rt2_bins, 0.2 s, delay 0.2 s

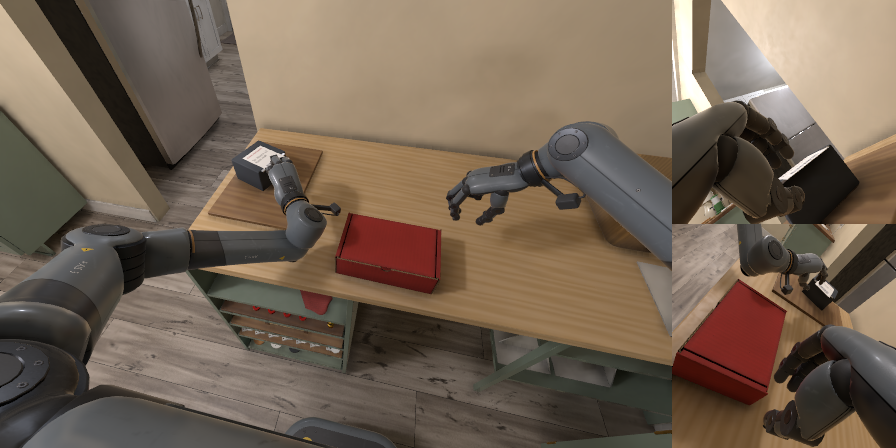R 582 -180 951, 0 1 -100, 22 97 1, 31, tips 17 23 124, 26 70 125, 6 71 124, -13 40 67. L 682 282 898, 63 51 -58, -46 -36 -81, 31, tips 17 -23 123, 26 -70 124, 6 -70 125, -13 -40 67. Base. Head 12 50. Camera 126 16 1408, 63 13 -77, 21 -98 0

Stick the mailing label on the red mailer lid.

0 128 128 128 128 128 128 172 128 128 128 128 128 128 128 128 128 128 128 128 138 137 125 128 128 128 194 128 125 128 128 131 128 128 133 127 128 128 128 128 128 128 128 128
